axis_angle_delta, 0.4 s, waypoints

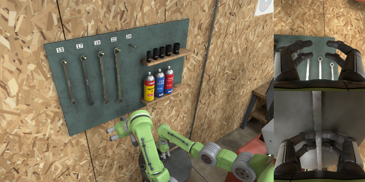R 651 -63 767, 0 0 -100, 100 1 0, 12, tips 18 -16 130, 18 12 130, -18 12 130, -18 -16 130. L 620 269 1220, 70 9 -71, -10 99 2, 33, tips 19 24 131, 18 -25 130, -18 -24 130, -18 24 130. Camera -1 543 1885, 71 -45 -54, -54 -84 -1

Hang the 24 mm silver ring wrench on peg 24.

right position: 0.0 0.0 2.6; gripper: 0.0; thumb: 0.0 1.8 -1.2; index: 0.0 -2.7 -2.1; middle: 0.0 -2.7 -2.0; ring: 0.0 2.8 -2.0
left position: -0.1 0.0 0.1; rotation: -0.40 -0.92 0.07 0.4; gripper: 3.4; thumb: 0.0 0.0 0.0; index: 0.0 -0.1 0.0; middle: 0.0 0.0 0.0; ring: 0.0 0.0 0.0
